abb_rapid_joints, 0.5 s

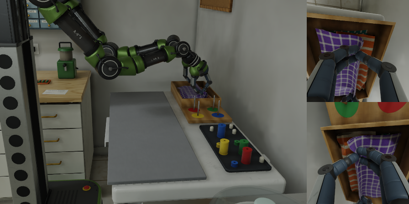R joints -15 33 73 -14 -54 -163, 757 -72 76, 22 0 -98, -98 -1 -22, 0, tips 0 -6 141, 12 6 144, -12 7 144. L joints -11 31 75 -11 -55 -166, 758 110 77, 22 0 -98, 98 1 22, 0, tips 0 3 140, 12 -6 144, -12 -6 144. Torso joints 629. Base. Camera 362 -1422 513, 11 94 -34, 99 -11 2
T_ROB_R: MoveAbsJ [-14.9,32.7,72.9,-13.7,-54.4,-163.2], vmax, fine, tool0;
T_ROB_R: g_MoveTo 0.0;
T_ROB_R: Set_thumb [0.0,-6.1,140.8];
T_ROB_R: Set_index [11.5,5.7,143.6];
T_ROB_R: Set_middle [-11.5,7.3,143.9];
T_ROB_L: MoveAbsJ [-11.3,31.3,75.2,-11.1,-54.6,-166.3], vmax, fine, tool0;
T_ROB_L: g_MoveTo 0.0;
T_ROB_L: Set_thumb [0.0,3.5,140.4];
T_ROB_L: Set_index [11.5,-6.3,143.6];
T_ROB_L: Set_middle [-11.5,-6.3,143.6];
Set_torso [628.6];
Set_base [0.0,0.0,0.0];

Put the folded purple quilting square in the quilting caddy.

T_ROB_R: MoveAbsJ [-14.5,33.8,66.7,-14.8,-48.5,-161.9], vmax, fine, tool0;
T_ROB_R: Set_thumb [0.0,16.5,126.4];
T_ROB_R: Set_index [11.5,-13.3,132.9];
T_ROB_R: Set_middle [-11.5,-12.7,132.9];
T_ROB_L: MoveAbsJ [-11.2,31.9,69.9,-13.1,-48.4,-164.4], vmax, fine, tool0;
T_ROB_L: Set_thumb [0.0,-18.3,126.1];
T_ROB_L: Set_index [11.5,13.3,133.0];
T_ROB_L: Set_middle [-11.5,12.5,133.8];
